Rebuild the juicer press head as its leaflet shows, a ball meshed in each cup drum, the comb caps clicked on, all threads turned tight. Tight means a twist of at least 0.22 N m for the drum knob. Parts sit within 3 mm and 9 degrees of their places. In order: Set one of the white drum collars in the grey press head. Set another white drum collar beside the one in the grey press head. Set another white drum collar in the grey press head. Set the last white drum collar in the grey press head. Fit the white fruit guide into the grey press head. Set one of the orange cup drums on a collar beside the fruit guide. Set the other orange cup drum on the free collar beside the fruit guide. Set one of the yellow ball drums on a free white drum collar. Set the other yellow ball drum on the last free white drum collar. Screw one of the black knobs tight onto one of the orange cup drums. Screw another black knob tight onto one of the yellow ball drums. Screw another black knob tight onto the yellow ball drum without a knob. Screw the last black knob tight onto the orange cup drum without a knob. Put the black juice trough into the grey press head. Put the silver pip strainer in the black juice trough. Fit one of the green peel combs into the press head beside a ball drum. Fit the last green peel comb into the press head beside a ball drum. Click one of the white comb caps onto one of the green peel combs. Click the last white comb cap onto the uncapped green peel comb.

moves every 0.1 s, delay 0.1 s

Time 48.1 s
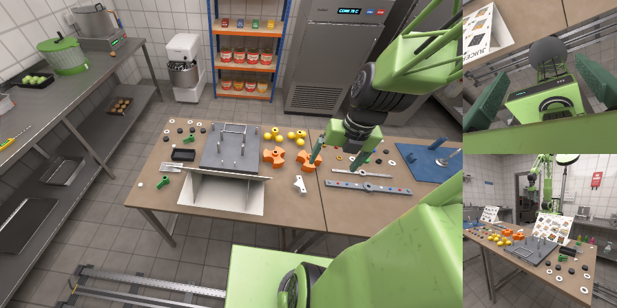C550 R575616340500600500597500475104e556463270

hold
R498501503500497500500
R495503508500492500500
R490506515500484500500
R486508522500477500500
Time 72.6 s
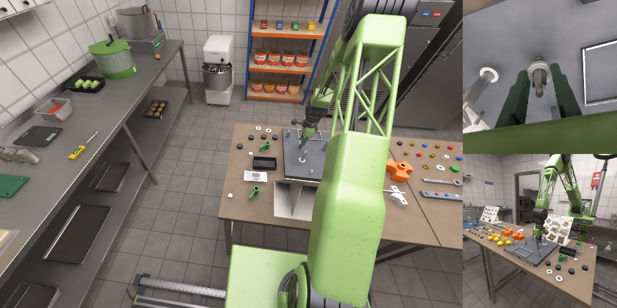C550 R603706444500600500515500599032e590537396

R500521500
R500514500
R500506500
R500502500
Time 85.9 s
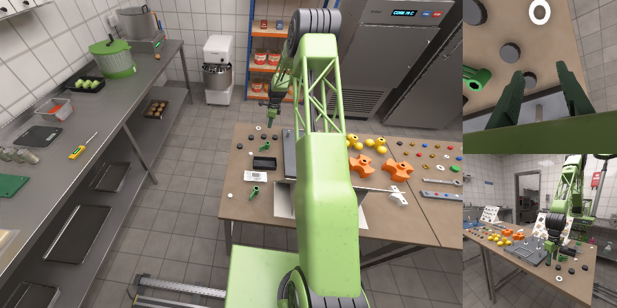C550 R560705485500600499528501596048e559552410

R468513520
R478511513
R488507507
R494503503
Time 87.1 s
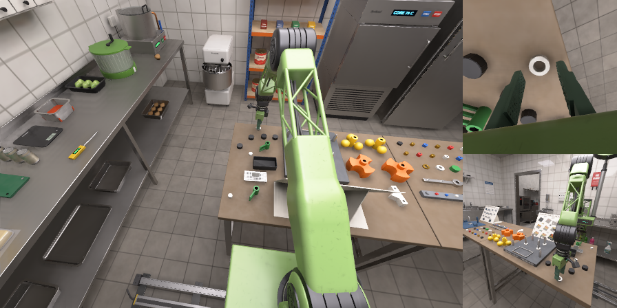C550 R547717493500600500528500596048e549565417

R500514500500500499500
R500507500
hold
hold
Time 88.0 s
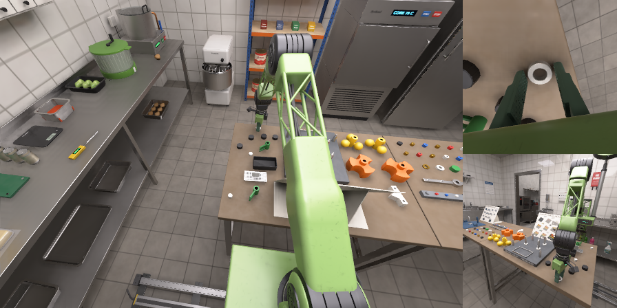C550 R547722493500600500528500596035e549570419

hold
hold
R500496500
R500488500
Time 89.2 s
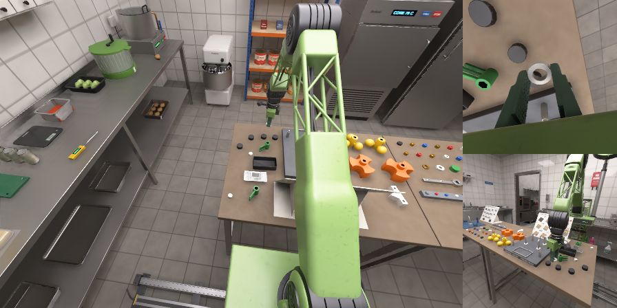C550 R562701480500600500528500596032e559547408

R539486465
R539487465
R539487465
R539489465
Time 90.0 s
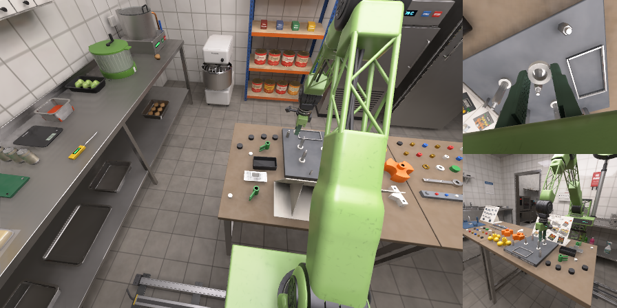C550 R595690450500600500528500596032e582528391

R540494464
R540494464
R540496465
R540497465
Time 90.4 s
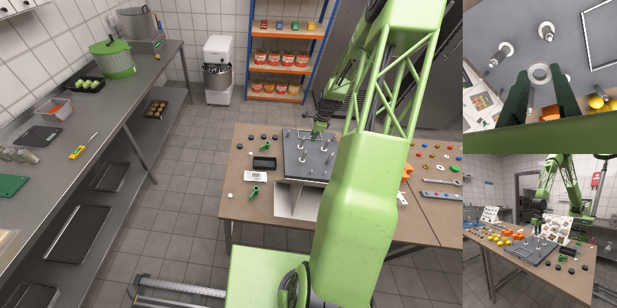C550 R612687434500600500528500596032e595522383

R538499465
R535502469
R527504476
R518506484
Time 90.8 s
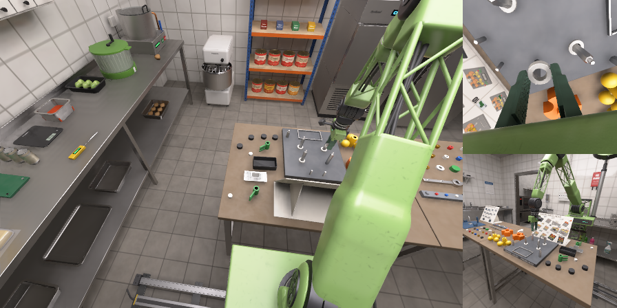C550 R629687420500600500528500596032e607519375

R509505491
R504503497
hold
hold
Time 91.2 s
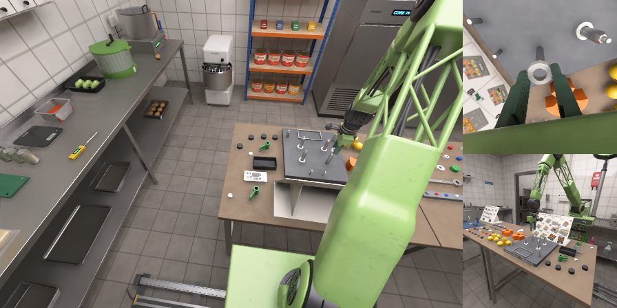C550 R634689415500600500528500596032e612520373

R500506500
R500512500500500501500
R500515501
R500515501
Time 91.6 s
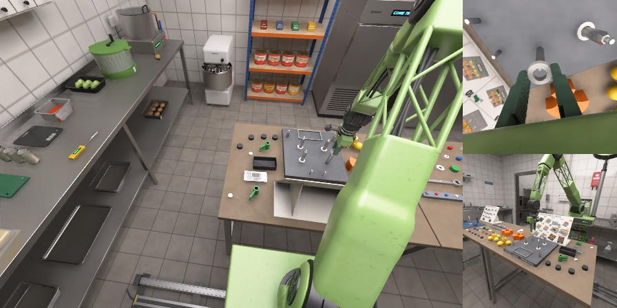C550 R634691415500600500528500596032e613522375

R499515500
R499517500
R500523500
R500529500
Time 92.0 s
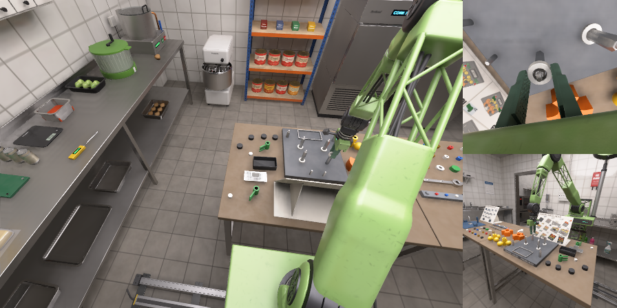C550 R634698415500600500528500596032e615527379

R500531500
R500528500
R500521500
R500514500
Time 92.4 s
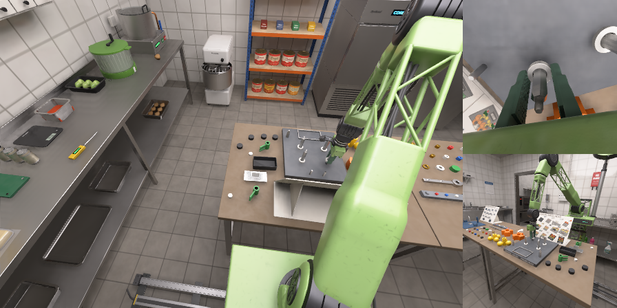C550 R634710415499600500528500596032e618536385

R500506500
R500502500
hold
hold
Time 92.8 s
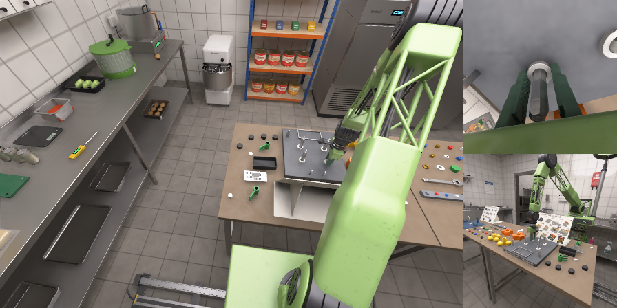C550 R634714415500600500528500596032e619540387

R500499500500500500514
hold
R500500500
hold
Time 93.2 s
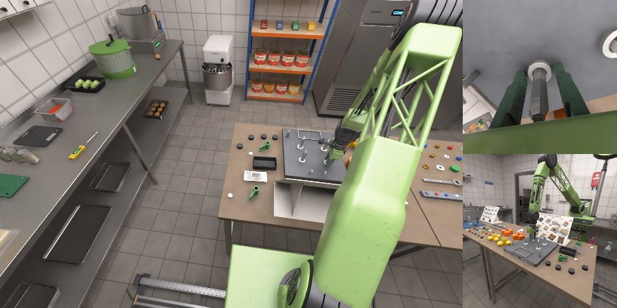C550 R634714415500600500528500596042e619540387

R500499500
R500493500
R500486500
R500476500
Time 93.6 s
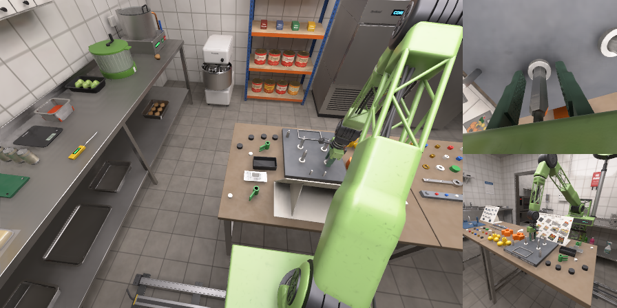C550 R634712415500600500528500596046e619539386

R500468500
R500461500
R500459500
R500461500
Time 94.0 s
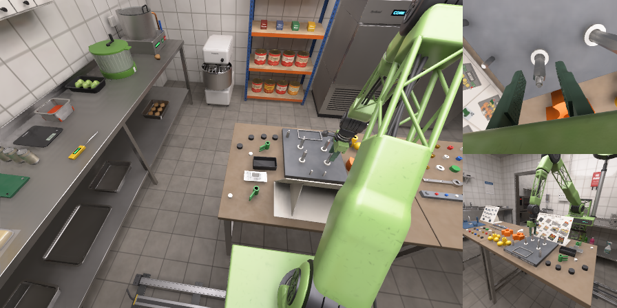C550 R634698415500600500528500596046e615528380

R500466500
R500475500
R500484500
R500492500
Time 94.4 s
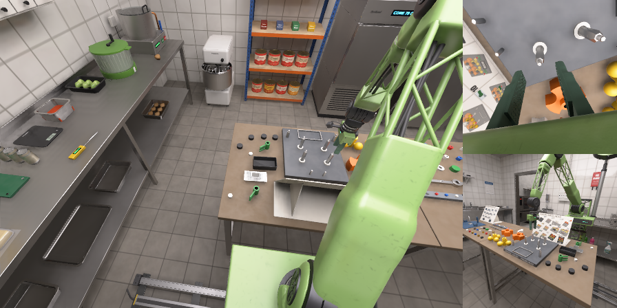C550 R634685415500600500528500596046e611518372

hold
hold
hold
B500500496
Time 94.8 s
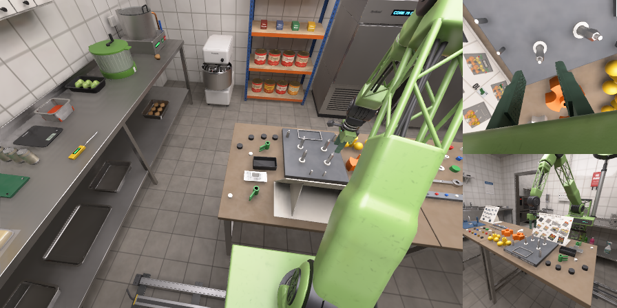C550 R634683415500600500528500596046e611516370

B500500485
B500501470
B500503455
B500504443
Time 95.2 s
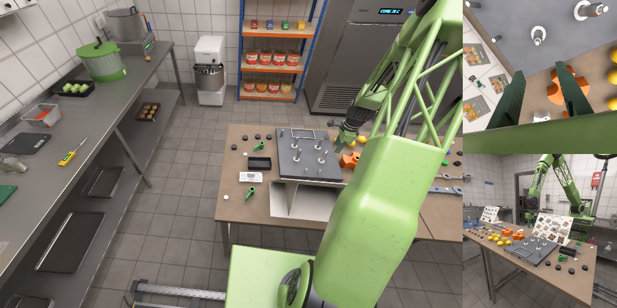C550 R634684415500600500528500596046e609516371

B500504434
B499504429
B499504428
R500499500500500499500 B499504432
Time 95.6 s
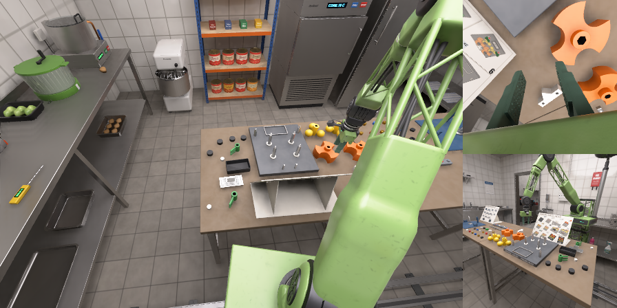C550 R634684415499600500528500596046e607516372

B499503439
B499503449
B499502462
B500501478
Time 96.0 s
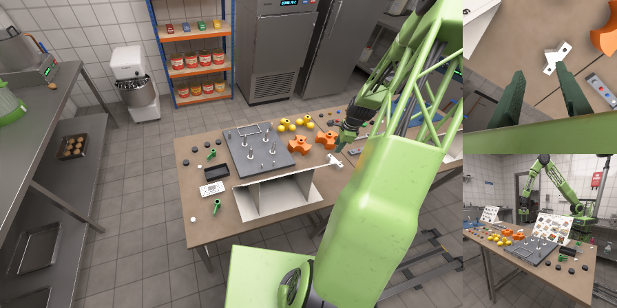C550 R634683415500600500528500596046e609516371

R499500500
hold
hold
hold
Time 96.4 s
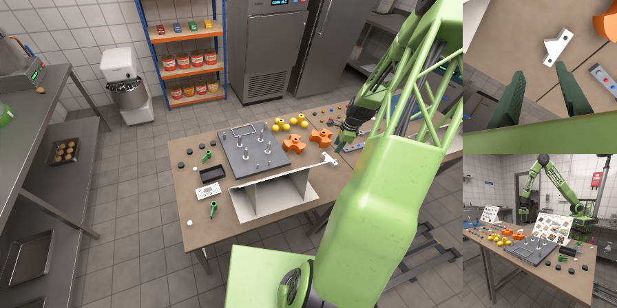C550 R634683415500600500528500596046e610516371

hold
R500501500
R500506500e500506500
R500514500e500514500
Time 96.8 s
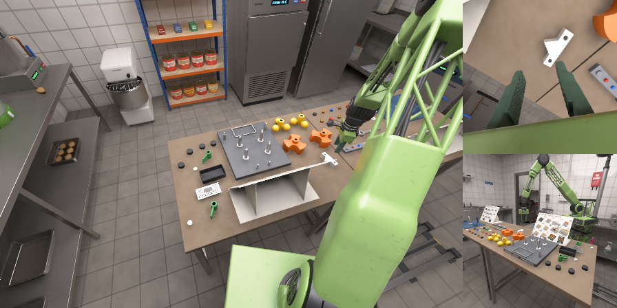C550 R634684415500600500528500596046e610516371

R500521500e500521501
R500526500e501524503
R500526500e501524503
R500522500e500521500
